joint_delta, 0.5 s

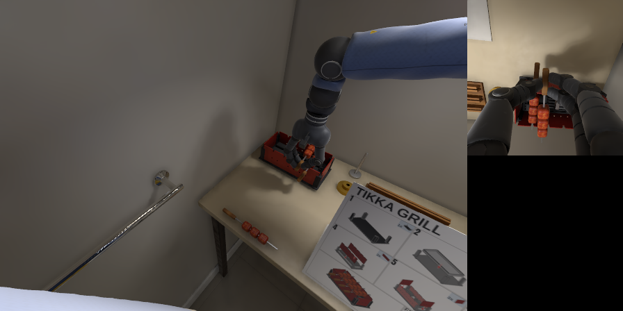R joints 109 12 -109 105 -70 14 99, 688 97 137, 1 2 -100, 12 99 2, 6, tips 0 -15 176, 15 14 178, -15 14 178. Torso joints 702. Base. Camera 129 39 662, 62 36 -69, 50 -87 0

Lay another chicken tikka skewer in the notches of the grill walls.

R489475501477505488532494t500520491i500485494m500485493 T499 B500500500
